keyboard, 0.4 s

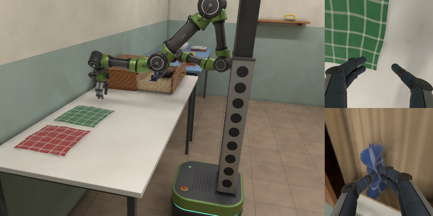R -25 544 2021, -43 90 10, 87 44 -21, 0, tips 0 -9 146, 12 5 147, -12 6 147. L -340 541 1558, -1 100 0, 23 0 97, 57, tips 0 37 146, 12 -36 147, -12 -37 147. Base. Camera 642, 1 37 93, 100 -3 0

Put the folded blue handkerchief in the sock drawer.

R> d8 f11 s2 k1 l5
